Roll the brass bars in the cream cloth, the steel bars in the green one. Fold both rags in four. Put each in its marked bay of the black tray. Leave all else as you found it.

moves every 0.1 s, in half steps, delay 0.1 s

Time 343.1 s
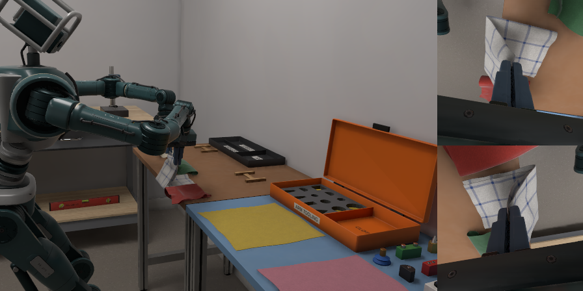C513 R466607641487597522409497458003e456563557 L455604665506597475593503536002e387546715

R515520507496500512500 L519518509496500512500
R517520507496500510500 L517518507496500512500
R515520507494500509500 L515518507496500510500
R513518504494502509500 L513518506497500508500
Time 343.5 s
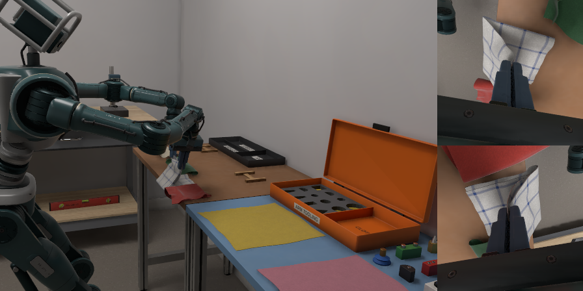C513 R469611643478596519410488458003e455564562 L458608667498596471593513535002e392549711

R512516504497502508500 L511518506497498508500
R510518504499500506500 L511518506499498508500
R510518504497500506500 L512516504499500506500
R510516504497500506500 L510516504497500506500
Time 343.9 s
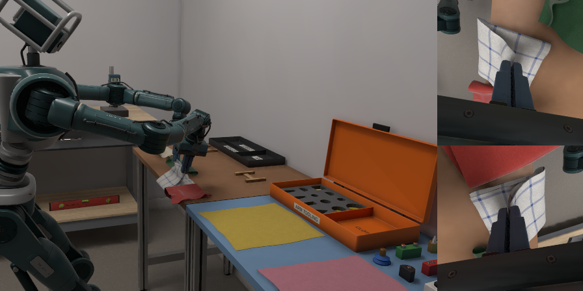C513 R471615644473595516411482459003e454565567 L461612668493595470592519536002e395551706

R509516506497500506500 L509518506497500506500
R510518504497500508500 L509518506497500508500
R510516504497500508500 L510514504497500508500
R508514503497500506500 L508514501499500506500
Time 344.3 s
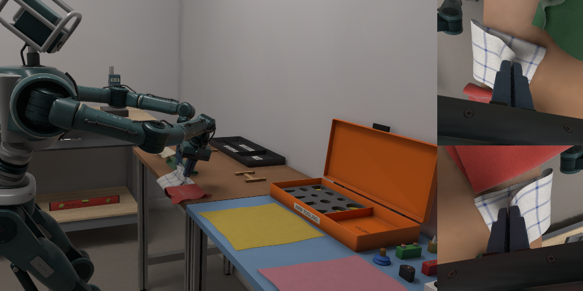C513 R474619645468594514412476459003e453565572 L463616669488594467590524535002e398554702

R506512503497500504500 L506514503499500504500
R506512503497500504500 L506512503499500504500
R506510501497500504500 L506510503497500504500
R504510501499500504500 L506510501497500504500
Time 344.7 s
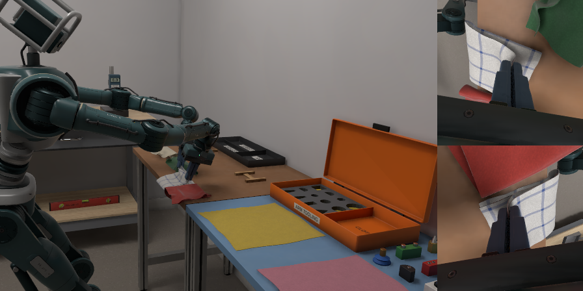C513 R475622645464593512413472460003e452565577 L465619670484593466590528535002e401556698

R504510501499500504500 L506510501499500504500
L502506500
R502502502
R502500500
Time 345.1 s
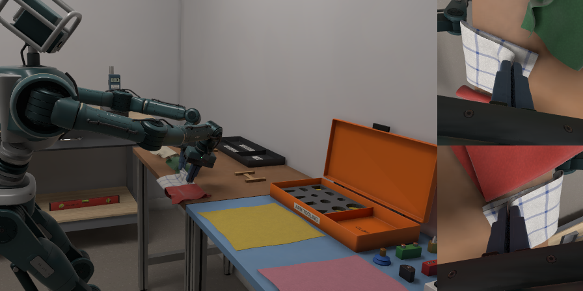C513 R475623645462592512414470460003e451565579 L466620670482592465589530534002e402556695

hold
hold
hold
L502500500
R502500500
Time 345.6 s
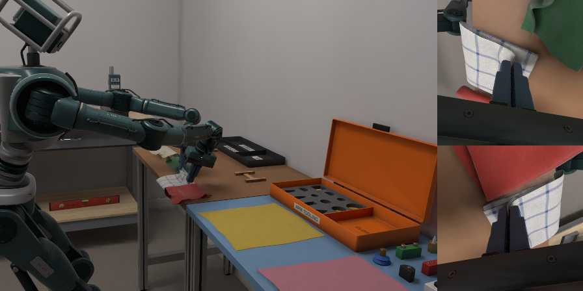C513 R476623646462592512414470460003e451565579 L466620670483592465589530534002e402556695

L502500500
hold
hold
R500500500500500500510 L498500500498500502510
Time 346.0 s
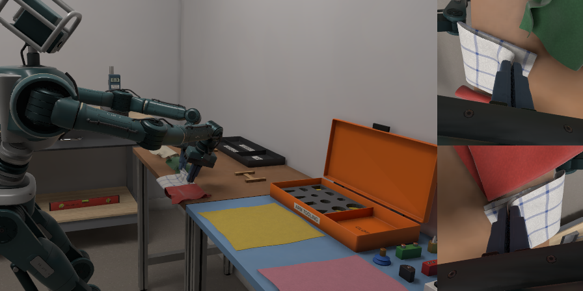C513 R476623646462592512414470460003e451565580 L466620670483592465589530534002e402556695

R500500502500500500514 L498498498498500502515
hold
L500498500500500500503
R502498502 L502498500
